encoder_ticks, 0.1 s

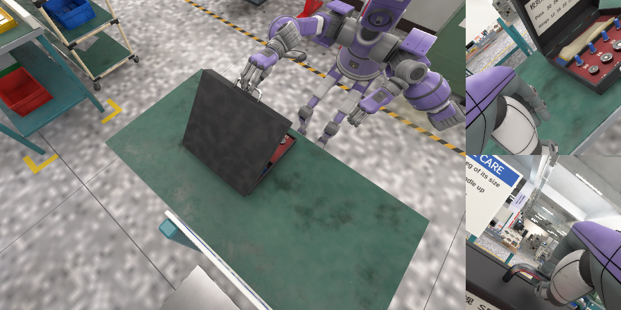R joints 140 23 -68 59 38 -54 42, 808 -146 369, 69 -1 -72, 72 -1 69, 0, tips 14 42 123, 22 50 125, 4 50 124, -13 46 121. L joints 119 54 -47 122 71 -94 45, 519 168 193, 14 -4 -99, -96 25 -14, 26, tips 15 -26 124, 21 -67 125, 4 -67 125, -13 -68 122. Torso joints 266. Base. Camera 1230 148 919, -34 -30 -89, -65 76 -1
3644,2306,1270,2714,2477,1437,2528,0,14,42,123,22,50,125,4,50,124,-13,46,121,3398,2661,1511,3439,2854,984,2558,26,15,-26,124,21,-67,125,4,-67,125,-13,-68,122,266,0,0,2048

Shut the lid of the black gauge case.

3645,2289,1271,2677,2480,1455,2514,0,16,53,119,20,43,123,4,48,123,-12,47,121,3397,2662,1511,3439,2854,984,2557,26,15,-26,124,21,-67,125,4,-67,125,-12,-68,121,266,-7,0,2048
